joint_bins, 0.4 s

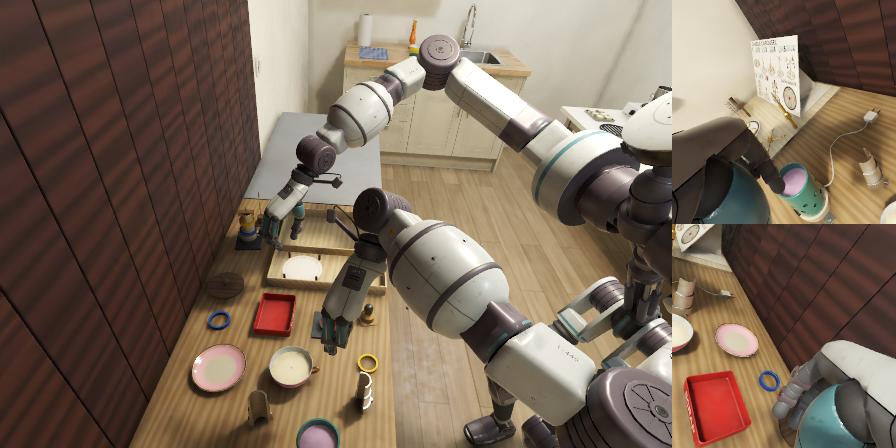R joints -18 125 25 96 111 -26 3, 795 -417 198, 1 0 -100, 94 34 1, 36, tips 21 30 153, 34 86 155, 9 86 155. L joints 121 18 -86 96 61 -115 118, 763 -19 272, 1 0 -100, -65 -76 -1, 33, tips 21 -21 153, 22 -95 155, 8 -54 93. Torso joints 426. Camera 936 414 900, -26 -75 -61, -95 30 4

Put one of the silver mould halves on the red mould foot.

127 125 131 124 132 124 121 79 128 128 128 128 128 128 128 128 128 136 122 94 128 165 128 204 72 128 128 128 128 128 128 128 128 128 129
